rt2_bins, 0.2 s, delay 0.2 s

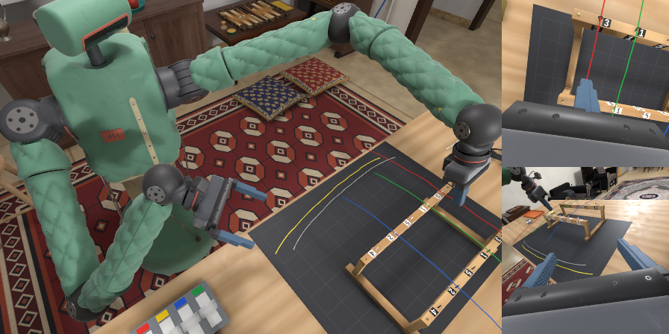R 678 199 1036, 62 72 -31, 75 -66 0, 110. L 836 687 981, 32 5 -95, 15 -99 0, 0. Camera 960 51 1586, -58 29 -76, 46 89 -1

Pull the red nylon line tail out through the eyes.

0 128 128 128 128 128 128 0 150 131 128 129 133 128 255
